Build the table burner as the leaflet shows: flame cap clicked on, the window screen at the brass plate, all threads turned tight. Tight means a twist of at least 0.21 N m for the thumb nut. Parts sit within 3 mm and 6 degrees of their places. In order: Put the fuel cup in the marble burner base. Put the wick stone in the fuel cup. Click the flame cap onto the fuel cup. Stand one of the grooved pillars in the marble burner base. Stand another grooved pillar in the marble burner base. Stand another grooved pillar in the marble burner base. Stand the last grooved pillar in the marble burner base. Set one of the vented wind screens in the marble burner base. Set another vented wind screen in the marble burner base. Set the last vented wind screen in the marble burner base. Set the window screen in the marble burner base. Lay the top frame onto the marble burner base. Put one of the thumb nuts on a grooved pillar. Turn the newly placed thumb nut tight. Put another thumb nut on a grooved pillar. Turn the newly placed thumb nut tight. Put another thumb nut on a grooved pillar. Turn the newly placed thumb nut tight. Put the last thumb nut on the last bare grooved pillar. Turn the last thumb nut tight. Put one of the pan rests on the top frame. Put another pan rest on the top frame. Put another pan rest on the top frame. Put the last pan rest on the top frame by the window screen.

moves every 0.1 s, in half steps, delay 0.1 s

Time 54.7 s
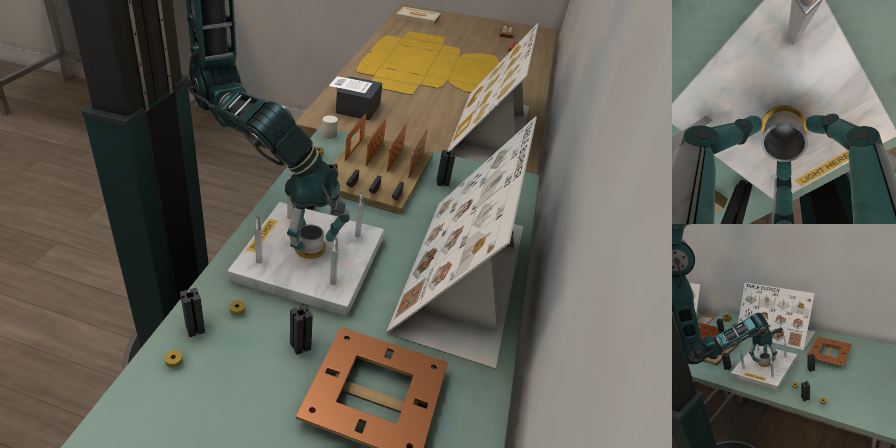C538 R498673462500600499400500499056t500463652i532518653m468518653e447625519

R508430503500490500500
R517412506500482500500
R538412522502474501500
R556424542502466501500
R566448564502460501500
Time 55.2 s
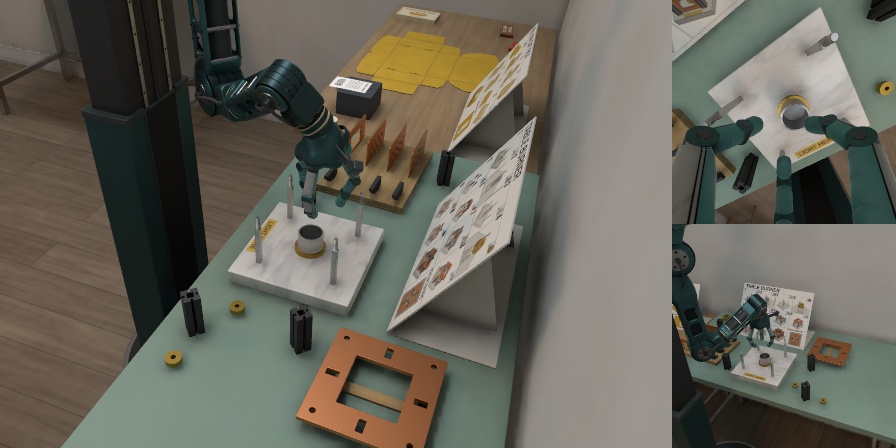C538 R502655465501600499401500487054t500464652i531518653m469518652e451625513

R568472584502460501500
R564492598500460500500
R555504605501458498500
R542508611503458499500
R532510612503460499500
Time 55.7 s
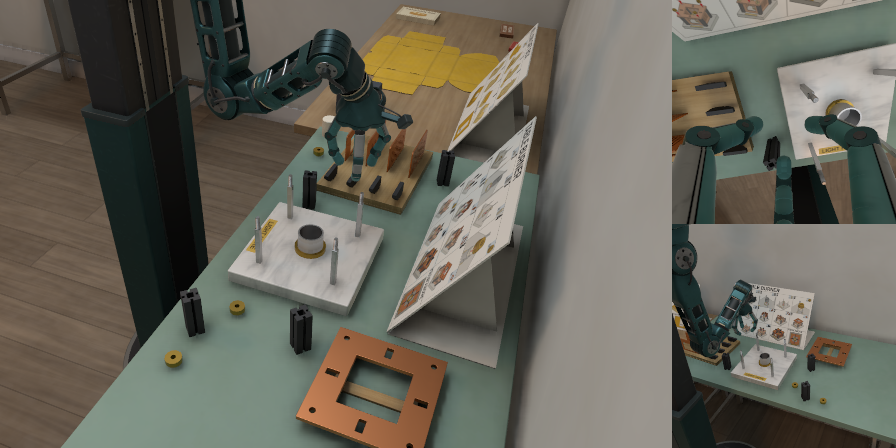C538 R520648490500600498414499448054t500464652i531518653m469518652e456625511

R524510614503462499500
R515510615503460499500
R504510618503460499500
R496510620503458499500
R484510617503458499500
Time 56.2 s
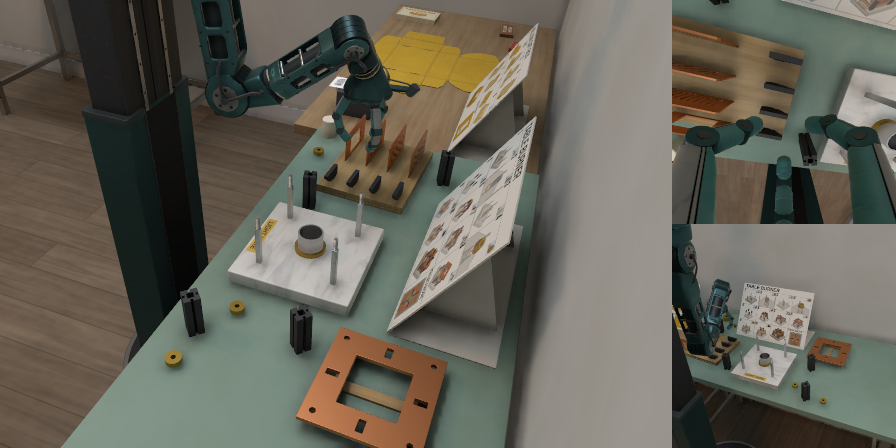C538 R524651521500600499439499421054t500464652i531518653m469518652e456625514

R476510615502456501500
R465512613502454501500
R458512610503452499500
R447514604503448499500
R442514601502444501500
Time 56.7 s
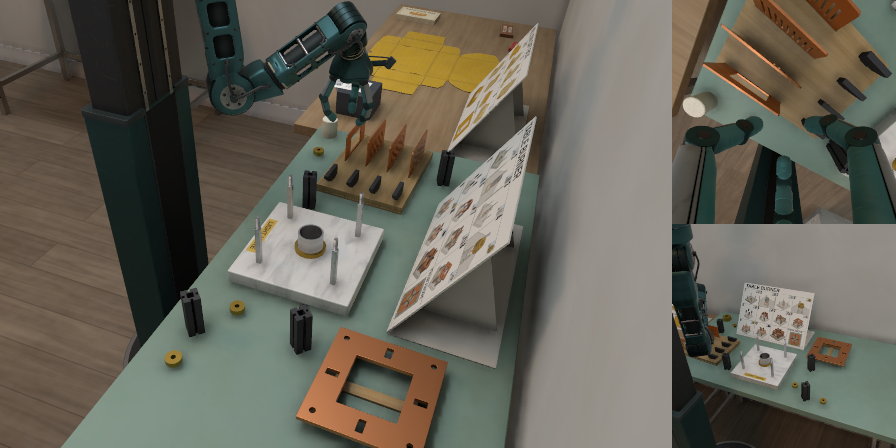C538 R515653551501600499477499403054t500464652i531518653m469518652e455625517

R451514601502446501500
R468516605503450502500
R488524610503456502500
R504534608502464501500
R507548587502472501500
